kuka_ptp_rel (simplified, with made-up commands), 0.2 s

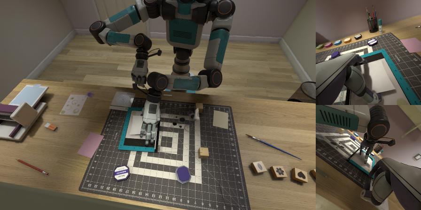R joints 73 54 -76 139 27 -80 72, 484 -100 833, 22 5 -97, 95 20 23, 6, tips 17 30 104, 18 66 105, 7 36 86, -9 31 78, -19 32 71. L joints 59 7 -45 84 14 -85 76, 679 -27 791, 11 -35 -93, -91 -42 5, 93, tips 15 4 122, 22 -106 118, 4 -149 98, -17 -142 92, -25 -53 106. Torso joints 265. Camera 970 177 1403, -55 -23 -80, -34 94 -3

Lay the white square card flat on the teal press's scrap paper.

R: GRIP(6.2)
L: PTP_REL {A1 -0.21, A2 0.01, A3 -0.05, A4 -0.19, A5 -0.13, A6 0.36, A7 -0.01}
